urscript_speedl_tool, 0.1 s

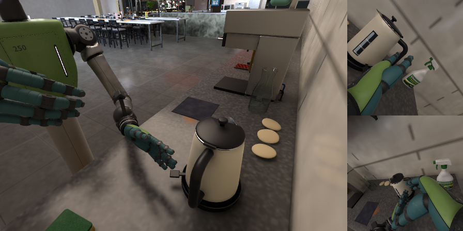R -203 112 258, 44 52 73, 84 6 -54, 96, tips 15 -12 123, 21 106 124, 4 106 125, -13 107 122, -28 104 102. L -111 320 273, -16 5 -99, -99 -1 16, 47, tips 68 -88 87, 35 -146 93, 6 -154 102, -23 -148 93, -50 -124 81. Camera 470, -1 56 83, 100 1 0

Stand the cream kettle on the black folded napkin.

speedl(in_tool([0.000, 0.000, 0.000, 0.00, 0.00, 0.00]), a=5) # right
rq_move(0) # right
set_thumb([0.000, 0.000, 0.000]) # right
set_index([0.000, 0.000, 0.000]) # right
set_middle([0.000, 0.000, 0.000]) # right
set_ring([0.000, 0.000, 0.000]) # right
set_little([0.000, 0.000, 0.000]) # right
speedl(in_tool([0.010, -0.115, 0.075, 0.00, 0.00, 0.00]), a=5) # left
rq_move(127) # left
set_thumb([0.000, 0.000, 0.000]) # left
set_index([0.000, 0.000, 0.000]) # left
set_middle([0.000, 0.000, 0.000]) # left
set_ring([0.000, 0.000, 0.000]) # left
set_little([0.000, 0.000, 0.000]) # left
